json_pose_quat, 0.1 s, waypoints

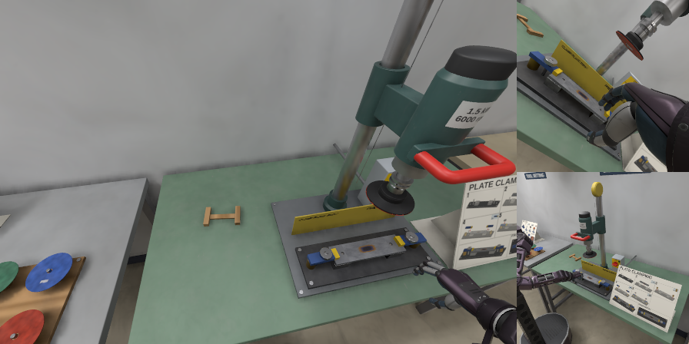R 269 -427 146, 29 2 -96, 95 8 29, 48, tips 13 9 104, 20 70 105, 5 69 105, -8 34 55, -18 33 50. Base. Camera 131 -10 688, 72 -6 -69, -8 -100 0
{"arm": {"position": [0.269, -0.427, 0.146], "rotation": [0.101, 0.668, 0.729, 0.109], "gripper": 0.048, "thumb": [0.013, 0.009, 0.104], "index": [0.020, 0.070, 0.105], "middle": [0.005, 0.069, 0.105], "ring": [-0.008, 0.034, 0.055], "little": [-0.018, 0.033, 0.050]}, "base": [0.000, 0.000, 0.000]}

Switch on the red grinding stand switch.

{"arm": {"position": [0.269, -0.427, 0.134], "ring": [-0.008, 0.034, 0.056]}}
